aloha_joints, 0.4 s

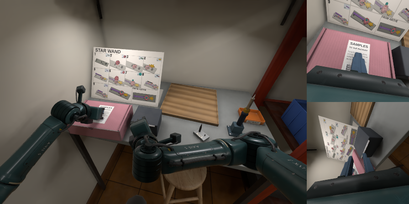R joints 55 18 -85 122 -8 -102 -26, 458 -12 954, 91 0 -42, -40 -33 -86, 29. L joints 34 31 -33 98 -150 64 18, 610 181 902, 72 -22 -66, -29 -96 0, 0. Torso joints 387. Base. Head -6 38. Camera 115 -10 1328, 78 -8 -62, -11 -99 0
[0.601, 0.536, -0.571, 1.717, -2.622, 1.115, 0.323, 0.00, 0.963, 0.319, -1.477, 2.126, -0.145, -1.789, -0.460, 0.26, 0.387, 0.000, 0.000, 0.000, -0.106, 0.663]

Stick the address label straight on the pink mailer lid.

[0.528, 0.596, -0.551, 1.827, -2.619, 1.139, 0.357, 0.00, 0.963, 0.319, -1.476, 2.125, -0.143, -1.788, -0.460, 0.26, 0.387, 0.000, 0.000, 0.000, -0.106, 0.663]
